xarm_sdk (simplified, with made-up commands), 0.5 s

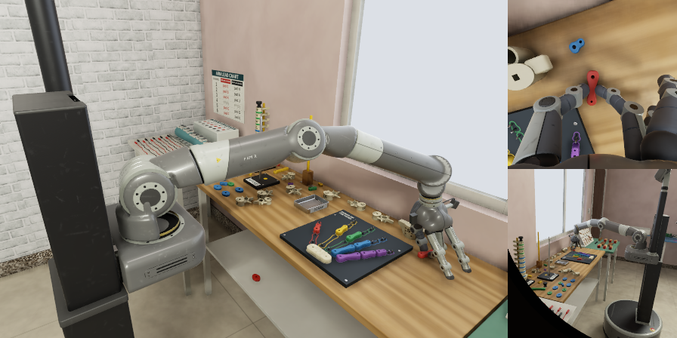R 816 -300 29, 18 -6 -98, -35 -94 0, 9, tips 0 -17 176, 30 114 165, 0 15 178, -30 118 163. Base. Camera -127 -684 644, 53 76 -37, 82 -58 0
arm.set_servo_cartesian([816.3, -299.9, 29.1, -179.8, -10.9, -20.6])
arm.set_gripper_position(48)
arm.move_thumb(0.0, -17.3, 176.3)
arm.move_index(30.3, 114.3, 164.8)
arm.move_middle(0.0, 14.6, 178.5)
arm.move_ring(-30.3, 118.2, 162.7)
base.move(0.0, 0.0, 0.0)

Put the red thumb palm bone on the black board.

arm.set_servo_cartesian([816.5, -299.9, 38.8, -179.8, -10.9, -20.4])
arm.set_gripper_position(0)
arm.move_thumb(0.0, -13.7, 175.3)
arm.move_index(30.3, 113.2, 165.6)
arm.move_middle(0.0, 8.9, 176.6)
arm.move_ring(-30.3, 113.8, 165.8)
